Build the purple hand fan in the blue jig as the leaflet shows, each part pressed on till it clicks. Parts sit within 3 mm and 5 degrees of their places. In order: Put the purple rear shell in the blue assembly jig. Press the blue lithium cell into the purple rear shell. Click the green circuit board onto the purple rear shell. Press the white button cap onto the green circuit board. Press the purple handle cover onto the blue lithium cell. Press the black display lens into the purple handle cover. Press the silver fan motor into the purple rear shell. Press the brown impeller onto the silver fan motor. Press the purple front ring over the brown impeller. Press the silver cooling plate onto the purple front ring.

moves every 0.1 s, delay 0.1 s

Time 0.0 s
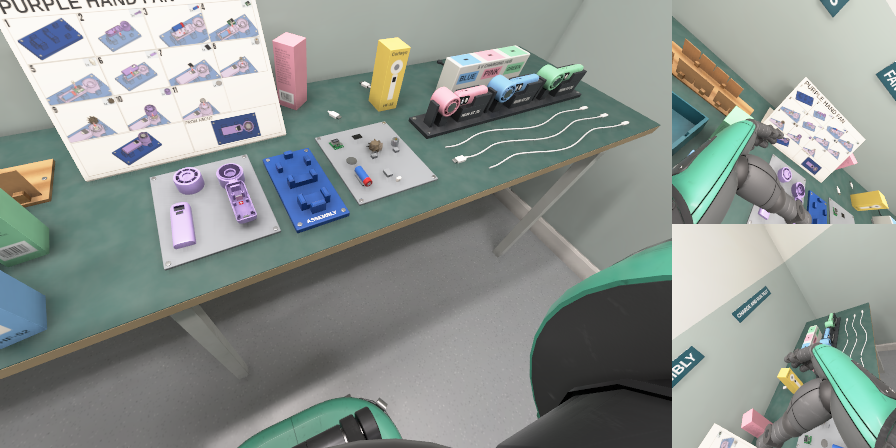C553 R521506348450533580584500553096t515488623i521606624m504606625r487607622l472604602e606495283 L409544301563526574578473443096t515512623i521394624m504394625r487393622l472396602e407589194 E477544

hold
B501496501
B503485502
B506471504
L505499503 B508458506
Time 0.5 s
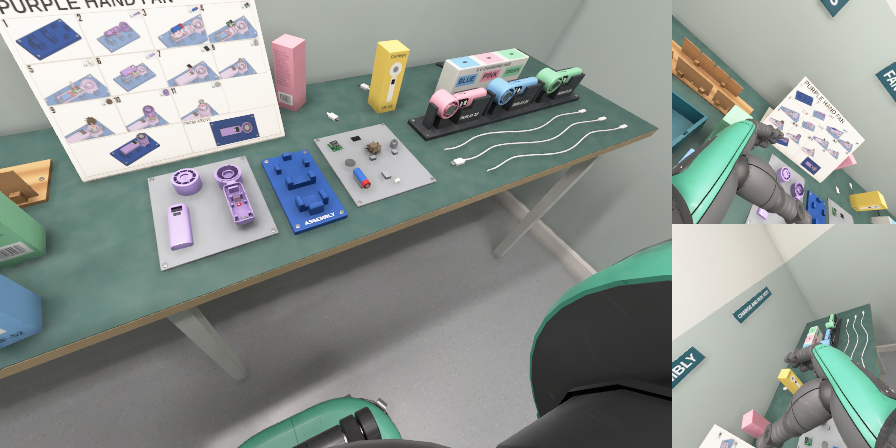C552 R521505348450533580584499553096t515488623i521606624m504606625r487607622l472604602e607495285 L410545301563525574578473443096t515512623i521394624m504394625r487393622l472396602e409589195 E477544

B510449508
B512443509
B513441509
B512443508
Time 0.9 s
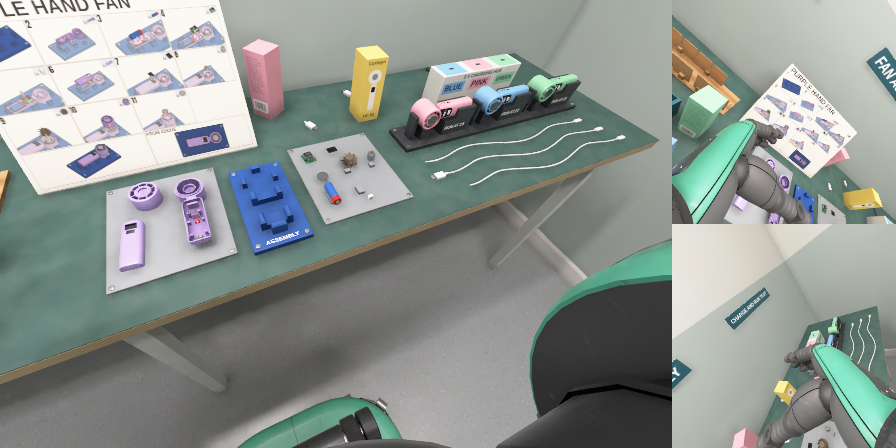C553 R521506348450533580584500553096t515488623i521606624m504606625r487607622l472604602e606495283 L409544301563526574578473443096t515512623i521394624m504394625r487393622l472396602e407589194 E477544

B510450507
B508460506
B506472504
B503486502
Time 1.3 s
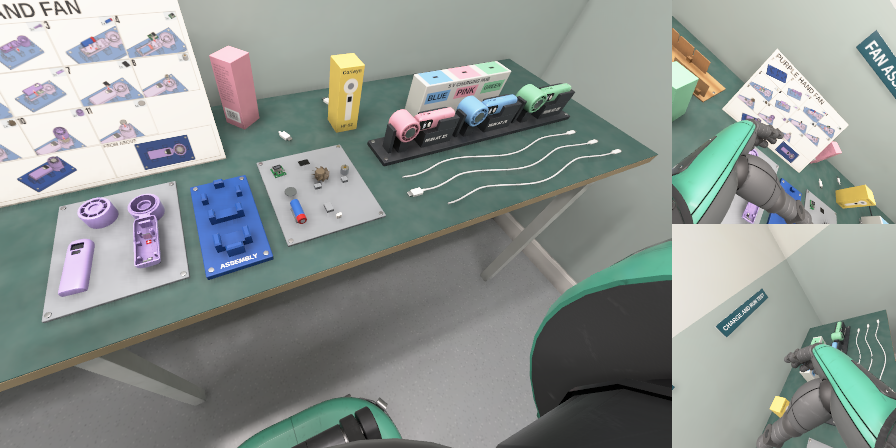C553 R521506348449533580584500554096t515488623i521606624m504606625r487607622l472604602e604495282 L409544301563526574578473443096t515512623i521394624m504394625r487393622l472396602e405589193 E477544

hold
hold
hold
hold
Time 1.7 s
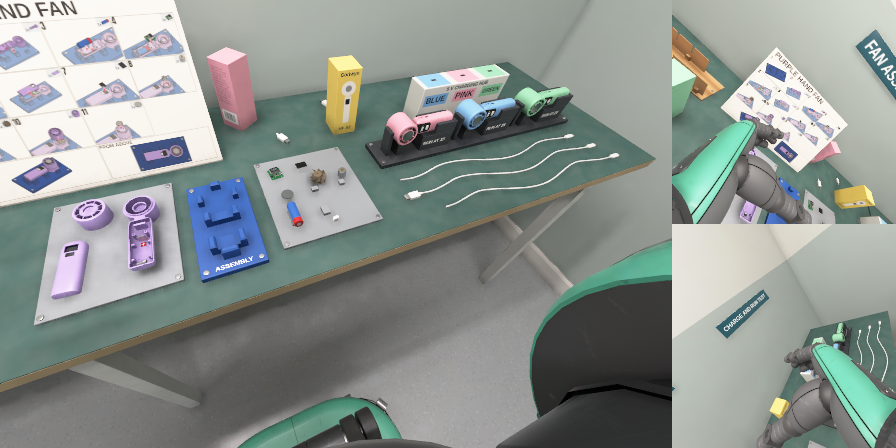C552 R521505348450533580584499554096t515488623i521606624m504606625r487607622l472604602e607495284 L410545301563525574578473443096t515512623i521394624m504394625r487393622l472396602e408589195 E477544

hold
hold
hold
hold
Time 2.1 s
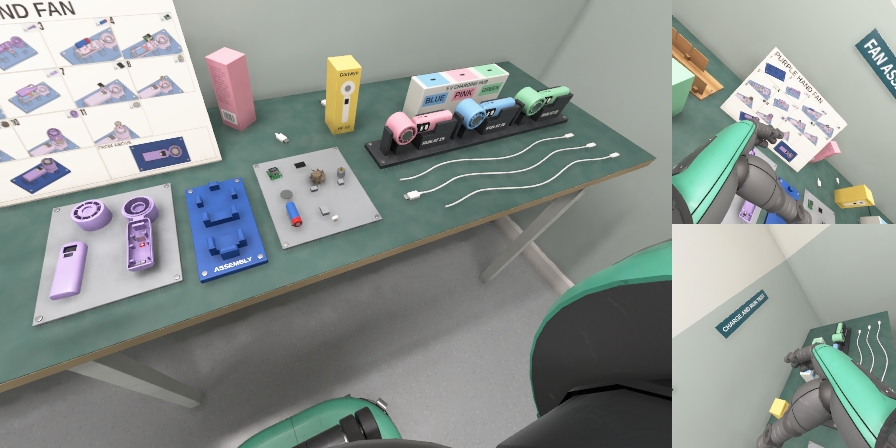C553 R521506348450533580584500554096t515488623i521606624m504606625r487607622l472604602e606495283 L410544301563526574578473443096t515512623i521394624m504394625r487393622l472396602e407589194 E477544

hold
hold
E512497
E538492
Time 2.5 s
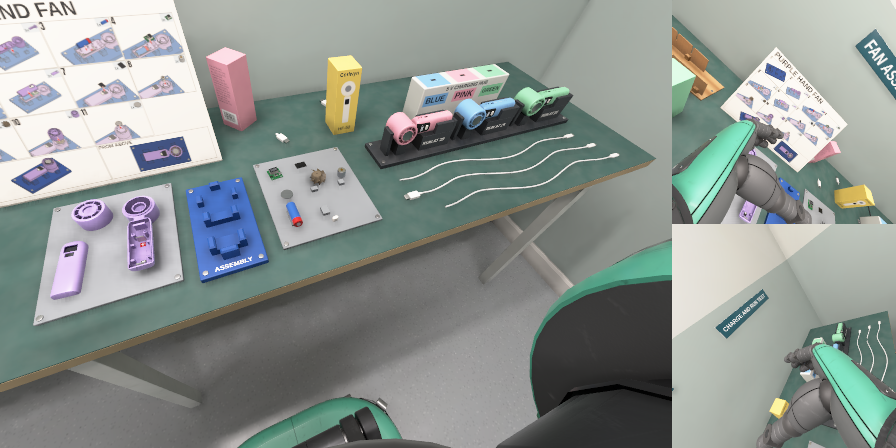C553 R521506348450533580585500553096t515488623i521606624m504606625r487607622l472604602e606495283 L410544301563526573578473443096t515512623i521394624m504394625r487393622l472396602e407589194 E477544

E567485
E584481
E578482
E553488
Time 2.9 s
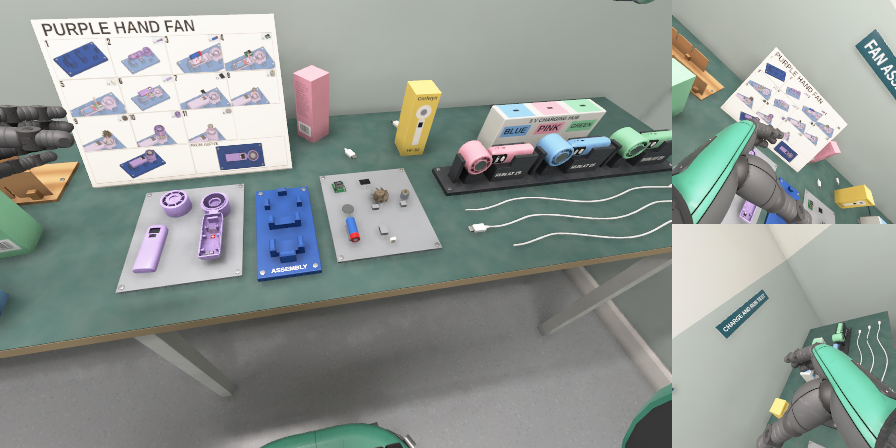C549 R556507335476533591597500525096t515488623i521606624m504606625r487607622l472604602e617496248 L436546324582526551557473422096t515512623i521394624m504394625r487393622l472396602e401590223 E495540

hold
hold
hold
hold
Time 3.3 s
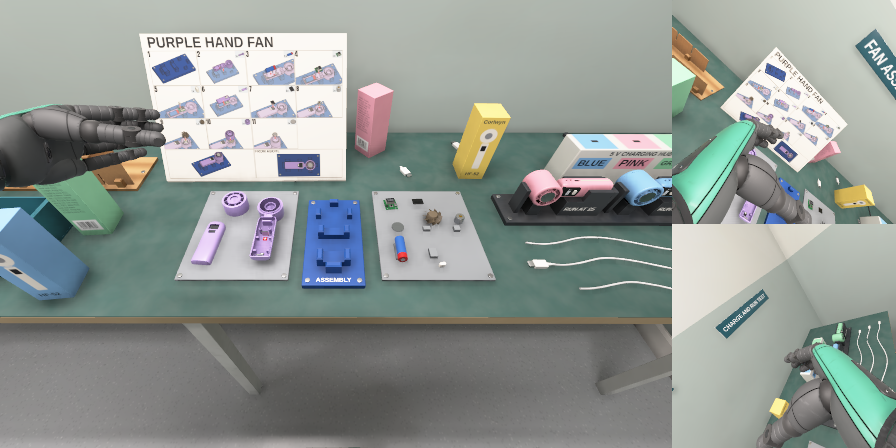C548 R566507329485533593599500516096t515488623i521606624m504606625r487607622l472604602e619497236 L445546329586526543549473417096t515512623i521394624m504394625r487393622l472396602e401590232 E500539

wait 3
Ri499500500m500493500r500499500
Ri497500500m500467494r500480501l501492504
Ri495500500m501445473r501448487l503463506
Rm502451457r502438457l507439486
Ri497500500m502474462r502460448l506448460
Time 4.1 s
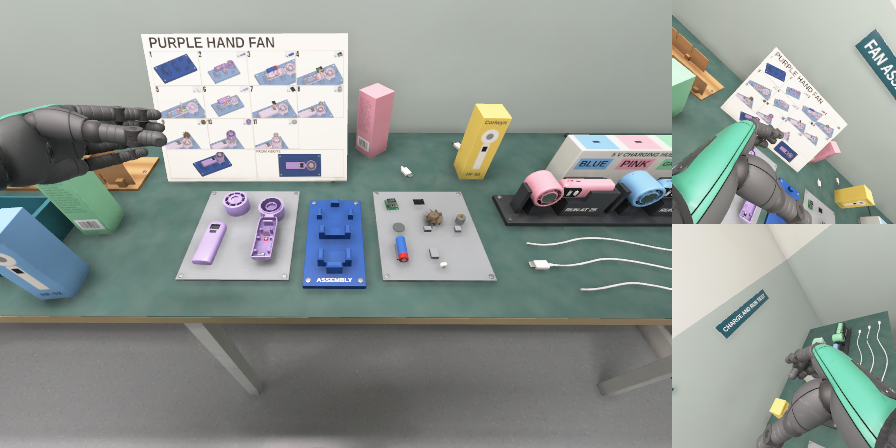C548 R566507329485533593599500516079t515488623i517605624m505558608r488565615l474577609e619497236 L445546329586526543549473417096t515512623i521394624m504394625r487393622l472396602e401590232 E500539

Rm501493480r502488463l504475456
Rm500498493r501499488l500497472
Rm500500495r500500498l500500492
Rm500500496r500500498l501500498
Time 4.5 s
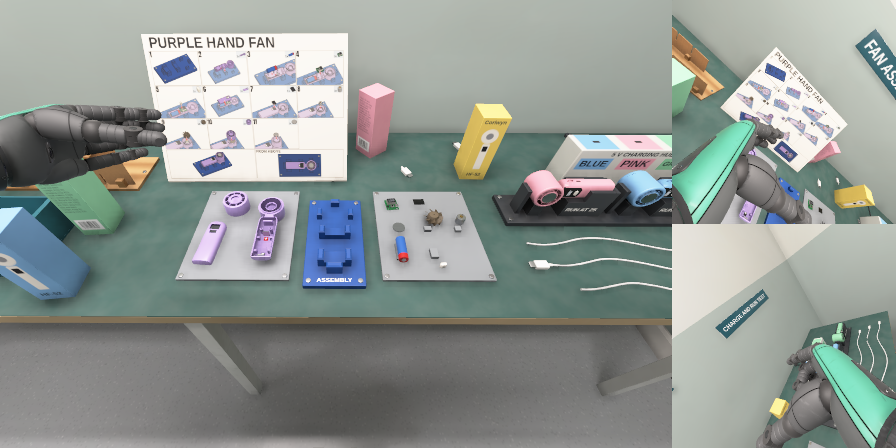C548 R566507329485533593599500516072t515488623i515605624m506544579r490540569l479538564e619497236 L445546329586526543549473417096t515512623i521394624m504394625r487393622l472396602e401590232 E500539

Rr500500498l501500498 Li499500500m500507500r500502500
Rr500500498l500501498 Li497500500m500533494r500520501l501508504
Rr500500498 Li495500500m501555473r501551487l503537506
Lm502549457r502561457l507561486
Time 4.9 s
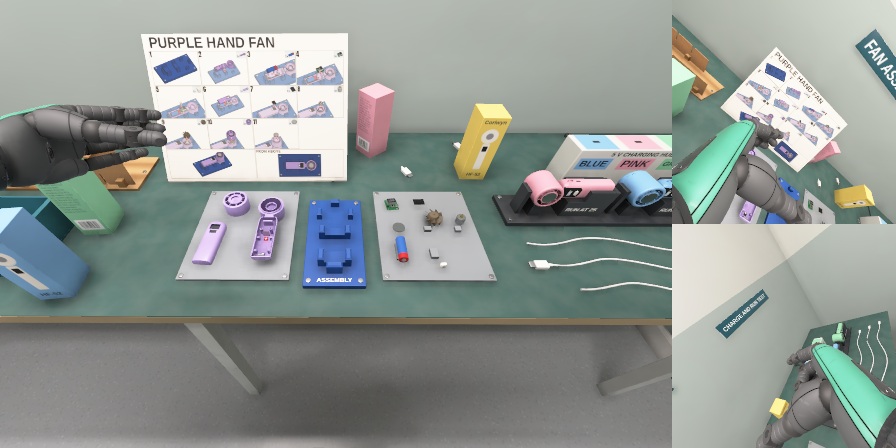C548 R566507329485533593599500516072t515488623i515605624m506544575r490540567l479539560e619497236 L445546329586526543549473417090t515512623i519394624m504418622r487408623l473402605e401590232 E500539

Li497500500m502526462r502540448l506552460
Lr502513464l504525456
Lm500502493r501501488l501504475
Lm500500494r500500498
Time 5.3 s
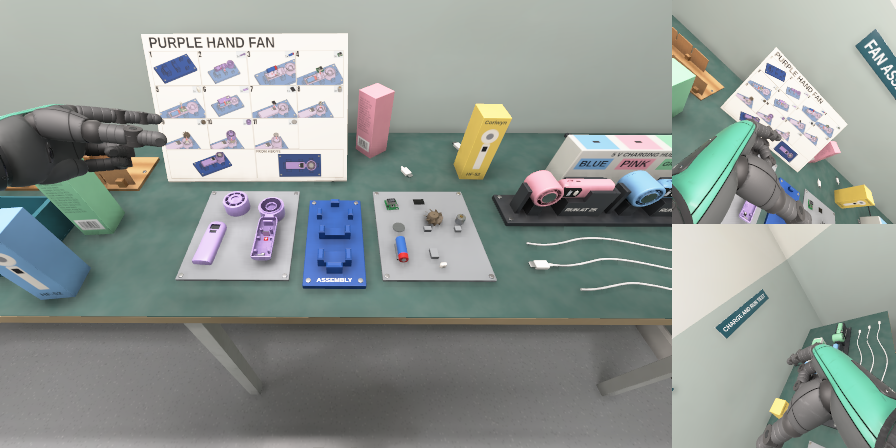C548 R566507329485533593599500516072t515488623i515605624m506544575r490540566l479539560e619497236 L445546329586526543549473417071t515512623i515395624m506456579r490460570l479462567e401590232 E500539

R500501500500500501500t500503501i500493502 L501500500500500501500t500498501i500507502m500500496r500500496l500499495
R501505502499500505500t500508501i500487501 L504502501500502505500t500492501i500512501
R503511504497500511500t500511501i500485498 L508505503500506509500t500488501i500515498
R505518506496500520500t500512500i500489494 L514510506500510516500t500487501i500511494
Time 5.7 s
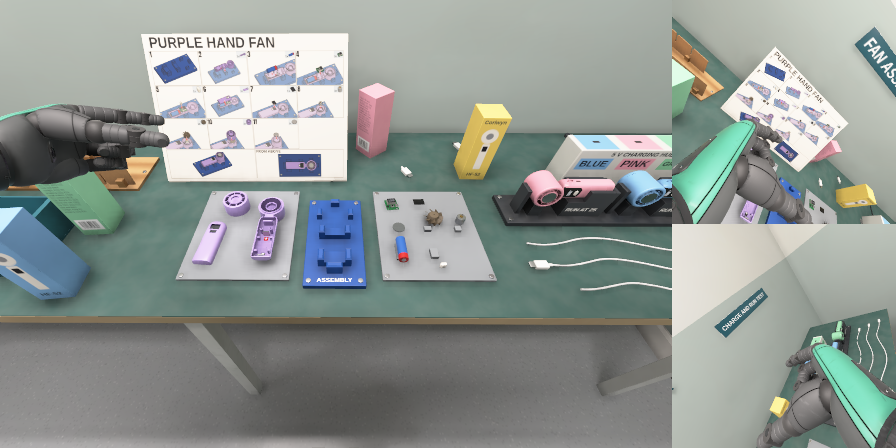C548 R566509330483533593599505516060t515494624i515594626m506544575r490540566l479539560e620499236 L446547330586530541549475416062t515508624i515405626m506457575r490460566l479461560e399589234 E500539

R505525508495500527500t500510497i500490486 L519513509501513523500i500511487
R504530509493500535500t500510491i501489485 L524516513503517529500i501511485
R502533508491501540500t500512483i501490489 L527518517505521532500t500499497i500503492
R499532507491502542500t500509486i501490496 L528519520509523532500t500495493i500503496
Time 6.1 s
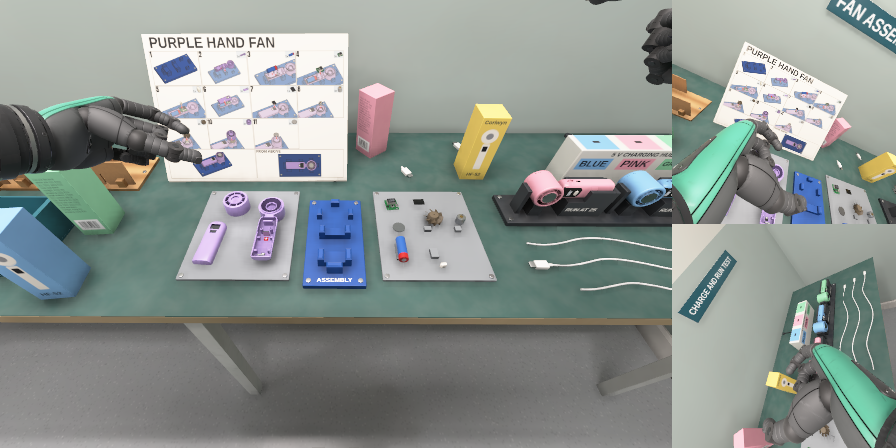C548 R567520333469530590586548514037t516509618i516578609m506544575r490540566l479539560e625511236 L455554334577559524534493406042t515497625i516422610m506457575r490460566l479461560e390577245 E500539

R496530505491503542500t501511491i501494499 L528519522512525530500t500489485i500501498
R494525503491504542500t501511497i500495500 L528520522514527527500t500489484
R491521502491505542500t501507499i500499500 L527521520517529524500t500492495i500503499m500500499
R489516501491505542500t500504498i501491497m500500498r500501499l500500498 L524521514518530521500t500487501i502514496m500500497r500499498l500499498
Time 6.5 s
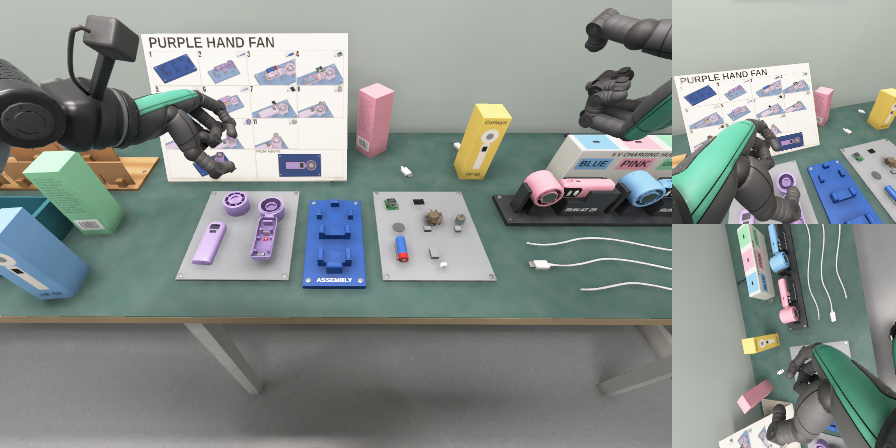C548 R565532335458518589541591501019t517523607i517570608m506544575r490540566l479539560e627525233 L466564342552585512494518402029t516484609i516423608m506457575r490460566l479461560e392572258 E500539

R488512500491505542500t500496500i500498500m500500499r500501500l500500499 L519522508518530520500t500500497i500499500m501500500r500499500l501500500
R487506500490505542500t500501500i500499501 L513522502518530520500t501494495i501505499m500500499r500500499l500500499
R486502501489505542500t501503501m500500501 L508522497517530520500t500506496i499492502m500500501r500500501l500500501
R486497501489505541500e499518495 L502523493516530520500i499495501
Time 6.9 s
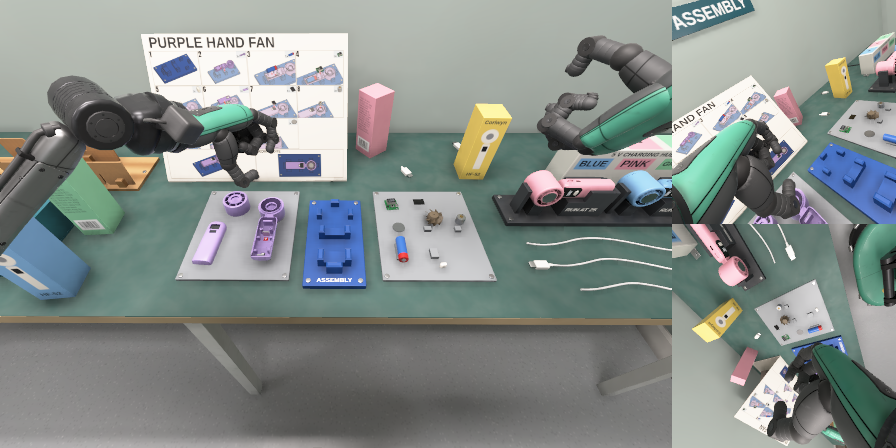C548 R560536336459504591478596486017t517524606i517567608m506544573r490541566l478539559e628537231 L472574345529594517445531422020t516478607i517429606m506456573r490460565l479461559e393571260 E500539

R486493501489504541500t501509497i502490496m500500499r500500499e499517494 L499523490516530521500m500500501
R487488501489504541500t500501500i500500499m500500501r500499500e498517496 L496523487516531521500
R489485502489504541500i500503501m500500501e498514497 L496521485515532521500
R490482503488503541500i499505502m500500501 L495519485512529518500
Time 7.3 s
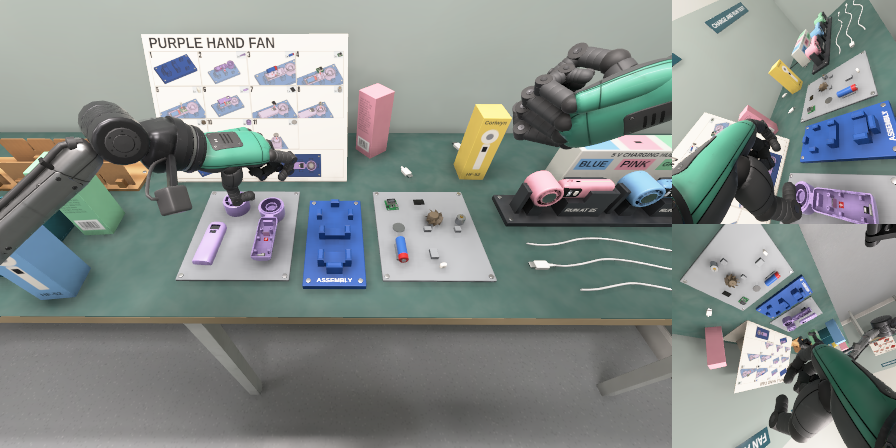C548 R554532337466496594425562475009t518529606i518564606m506543574r490540566l478539559e627543229 L471585341510595531410522463028t516483607i516423608m506457574r490460566l478461560e390568259 E500539

R491479503487502541500 L496514486509525515500
R493476504486501541500 L497509490507519511500
R494475505486501541500 L498506493504513507500
R496474506485500540500 L499503496502507503500
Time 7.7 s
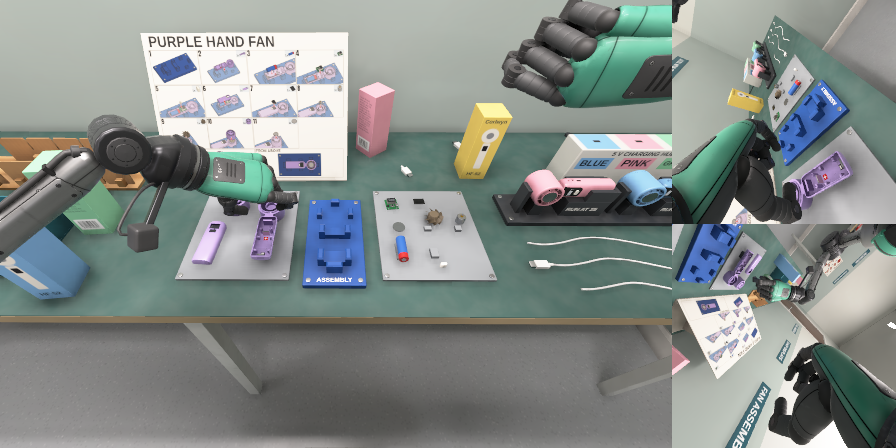C548 R552523339472497596404501472013t517527607i517567608m506543574r490540566l478539559e626547230 L469590336503591541400505497028t516483607i516423608m506457574r490460566l478461560e389566259 E500539

R497474507484499539500
R498475509482499539500
R498477511480499539500
R498480513479498537500
